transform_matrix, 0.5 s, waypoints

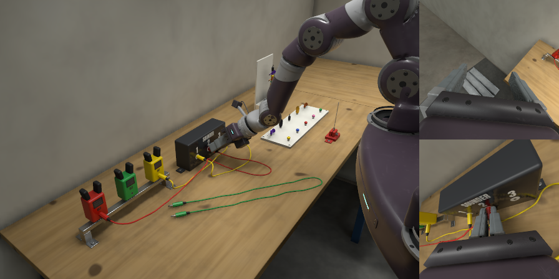R 531 -345 52, 77 -2 -64, -35 -85 -39, 10. L 302 421 232, 82 21 -53, 25 -97 0, 94. Base. Camera 287 583 622, 24 -84 -49, -97 -26 -2
right matrix: 0.538 -0.351 0.767 0.531 -0.523 -0.852 -0.023 -0.345 0.662 -0.388 -0.641 0.052; gripper: 0.010
left matrix: 0.517 0.251 0.818 0.302 0.133 -0.968 0.213 0.421 0.845 -0.001 -0.534 0.232; gripper: 0.094
base: 0.000 0.000 0.000

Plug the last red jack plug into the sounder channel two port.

right matrix: 0.538 -0.351 0.766 0.531 -0.523 -0.852 -0.023 -0.344 0.661 -0.388 -0.642 0.052; gripper: 0.024
left matrix: 0.516 0.251 0.819 0.301 0.134 -0.968 0.212 0.421 0.846 0.000 -0.533 0.232
